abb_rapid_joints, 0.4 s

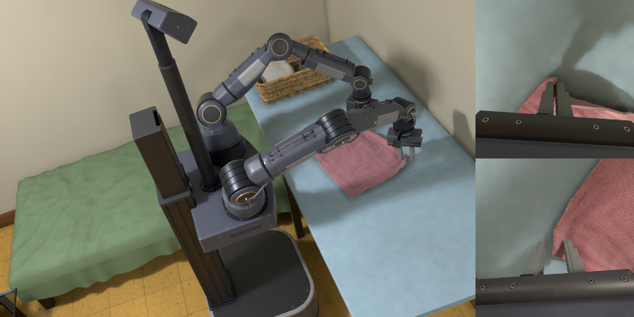R joints -1 69 12 50 -38 65 150, 662 -143 836, 6 -4 -100, -79 61 -7, 28. L joints -8 64 10 63 -33 62 71, 602 78 847, 0 0 -100, 66 -75 0, 3. Torso joints 516. Base. Camera 13 -1311 2201, 4 73 -68, 94 -26 -22
T_ROB_R: MoveAbsJ [-1.3,69.4,11.9,49.9,-37.9,65.0,150.0], vmax, fine, tool0;
T_ROB_R: g_MoveTo 27.6;
T_ROB_L: MoveAbsJ [-7.5,63.9,9.6,63.5,-32.5,61.8,71.1], vmax, fine, tool0;
T_ROB_L: g_MoveTo 3.3;
Set_torso [515.5];
Set_base [0.0,0.0,0.0];

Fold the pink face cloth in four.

T_ROB_R: MoveAbsJ [-1.3,69.5,11.8,49.6,-37.8,65.1,149.9], vmax, fine, tool0;
T_ROB_R: g_MoveTo 13.6;
T_ROB_L: g_MoveTo 3.8;
